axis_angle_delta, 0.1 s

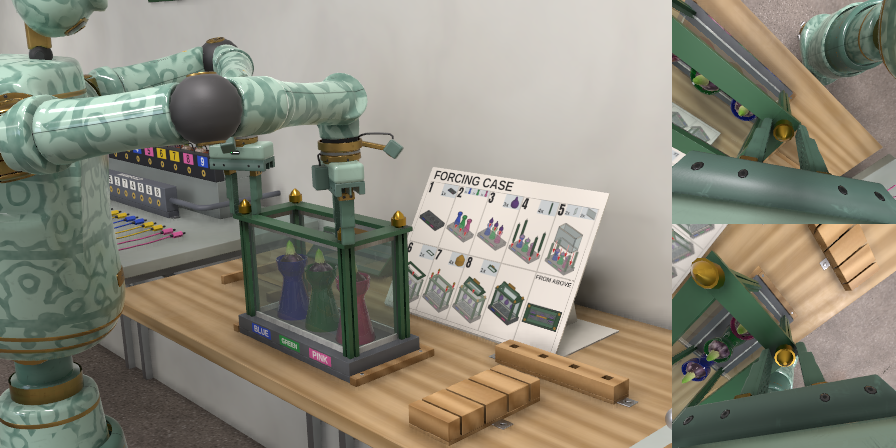R 536 -147 246, 0 0 -100, 13 -99 0, 35. L 375 96 247, -1 1 -100, -89 46 1, 34. Base. Camera 417 -1482 600, 8 97 -24, 99 -9 -5

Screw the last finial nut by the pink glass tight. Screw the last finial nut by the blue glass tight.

right position: 0.1 0.0 -0.1; rotation: 0.00 0.00 1.00 25.5; gripper: 3.5
left position: 0.0 0.0 0.0; rotation: 0.00 0.00 1.00 25.2
base: 0.0 0.0 0.0
